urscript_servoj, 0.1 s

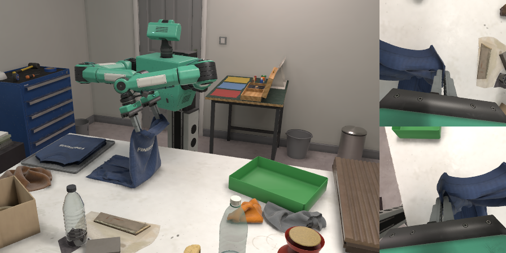R joints 96 1 -86 101 -84 67 1, 408 220 1103, -8 41 -91, 98 17 -1, 4. L joints 114 36 -113 97 -81 98 -25, 598 257 1105, -5 35 -94, 98 18 1, 6. Torso joints 674. Base. Camera 1717 1290 1687, -78 -52 -35, -56 83 2
servoj([1.6728, 0.0133, -1.5073, 1.7632, -1.4581, 1.1777, 0.0102]) # right
rq_move(246) # right
servoj([1.9854, 0.6318, -1.9703, 1.6881, -1.4152, 1.7164, -0.4281]) # left
rq_move(242) # left
set_torso([0.674])
set_base([0.000, 0.000, 0.0000])

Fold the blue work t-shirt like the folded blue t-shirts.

servoj([1.6323, 0.0893, -1.5220, 1.8300, -1.4869, 1.1404, -0.0031]) # right
rq_move(253) # right
servoj([1.9514, 0.5671, -1.9727, 1.6615, -1.4225, 1.7099, -0.3889]) # left
rq_move(238) # left
set_base([0.000, 0.000, -0.0001])
